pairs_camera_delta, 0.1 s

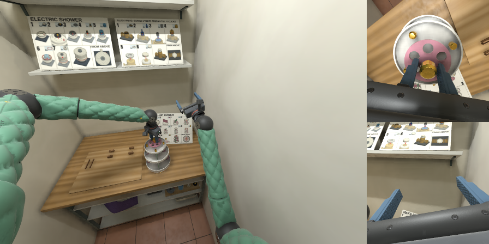R 19 -138 723, -41 -72 57, 90 -41 12, 110. L -208 132 884, 0 80 59, -86 -30 41, 37. Base. Camera 1714, 0 -80 -59

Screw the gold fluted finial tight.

R: position x=+0 y=+1 z=+0 rotation rx=-0.1 ry=+0.0 rz=+0.0 | L: position x=-1 y=+1 z=+0 rotation rx=+0.0 ry=-13.4 rz=-9.6 | base forward=+0 left=+0 turn_left=+0.0
